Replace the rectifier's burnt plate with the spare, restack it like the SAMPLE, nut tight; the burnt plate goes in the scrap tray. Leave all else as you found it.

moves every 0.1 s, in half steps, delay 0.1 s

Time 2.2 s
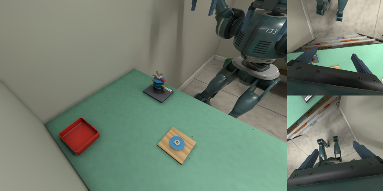C544 R576548454500600500452500588110e598516522 L607552381500600500547500412110e677513361

hold
B501501497
B504503490
B508505479
B512508468
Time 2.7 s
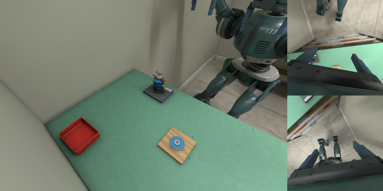C544 R575548455500600500454500589110e599516522 L605552382500600500546500411110e676513360

B515510458
B519512450
B522514442
B525516435
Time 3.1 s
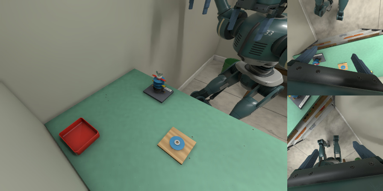C544 R571548463500600500469500595110e605516526 L588552386500600500531500405110e654513353

B527517429
B528518425
B529518423
B530519421
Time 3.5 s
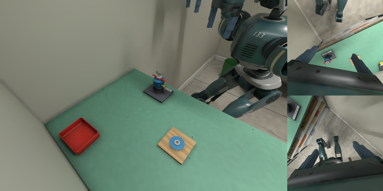C544 R568548473500600500488500599110e612516528 L570552394500600500512500401110e632513350

B530519421
B530518422
B529517426
B526516431
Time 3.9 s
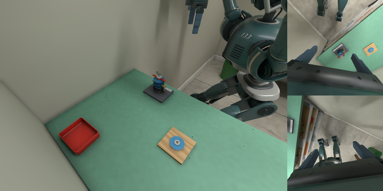C544 R566548486500600500512500599110e622516529 L549552409500600500488500401110e599513351

B524515436
B521514443
B518512451
B515510460
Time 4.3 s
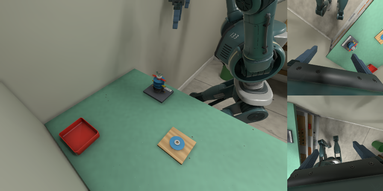C544 R567548497500600499532500595110e632516528 L535552425500600500468500405110e568513360

B511508470
B507505480
B504502490
hold
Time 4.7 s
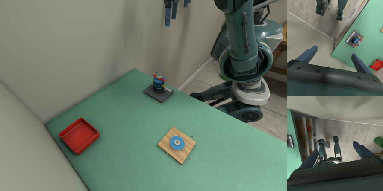C544 R568548501500600499538500592110e635516527 L531552431500600500462500408110e560513364

hold
hold
hold
hold
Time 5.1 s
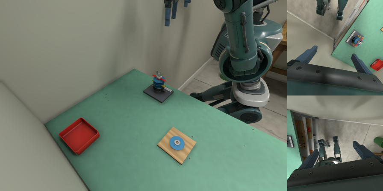C544 R568548501500600500538500592110e635516527 L531552431500600500462500408110e560513364

L497506491500466500460e493508488
L493514478500430500460e488512475
L487526461500418500460e486518460
L482532450500418500500e488522449
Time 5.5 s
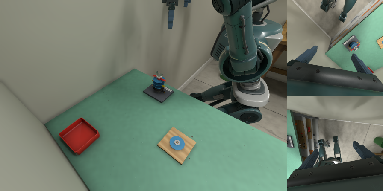C544 R568548501500600500538500592110e635516527 L530554428500600500494500400110e559515361

L481536442500418500500e487530444
L482538440500416500500e483536441
L481540442500416500460e487536444
L481540442500416500460e490538446
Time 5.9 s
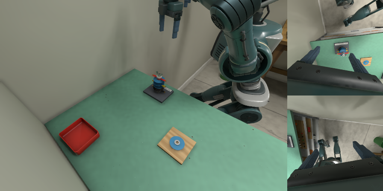C544 R568548501500600499538500592110e635517527 L527562416500600501553500415089e556521349

L481540442500418500460e492538447
L481540442500418500460e493540448
L481544445500416500464e491546451
L483546446500416500500e496546455
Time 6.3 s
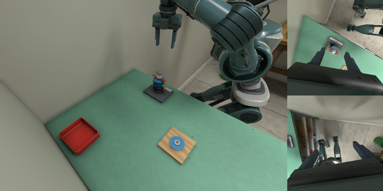C544 R568548501500600500538500592110e635516527 L523572403500600501593500463057e554529337

L484548449500418500500e500546457
L484550451500418500500e500546460
L484552459500416500500e496548466
L489548469500418500500e498540475
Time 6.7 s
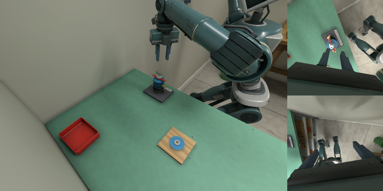C544 R568548501500600499538500592110e635516527 L520582392500600501597500524034e554540327

L493538481500416500500
L498526492500422500500
L499512497500452500500
hold
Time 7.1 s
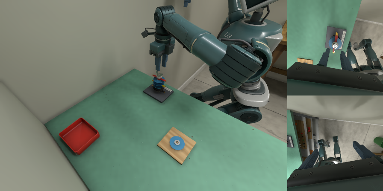C544 R568548501500600500538500592110e635517527 L519590388500600501567500575034e554546323

hold
hold
L495512504
L493528507
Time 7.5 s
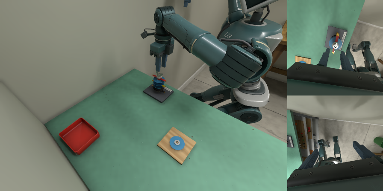C544 R568548501500600500538500592110e635517527 L518590389500600501566500575034e554546323

L494540506
L496542502
L500532500
L500518500
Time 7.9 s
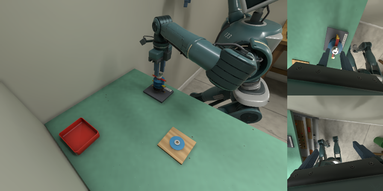C544 R568548501500600500538500592110e635517527 L517599389500600500566500575034e552549323

L499508502
hold
hold
L501500498500500500466
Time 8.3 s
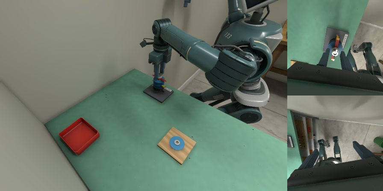C544 R568548501500600500538500592110e635517527 L517600390500600500566500575034e552549323

hold
hold
hold
hold
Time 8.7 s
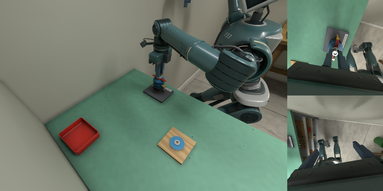C544 R568548501500600500538500592110e635517527 L517600389500600500566500575017e552549323

hold
L500498500500492500500
L500498500500454500500e494510501
L499498502500412500500
L500500500500392500500
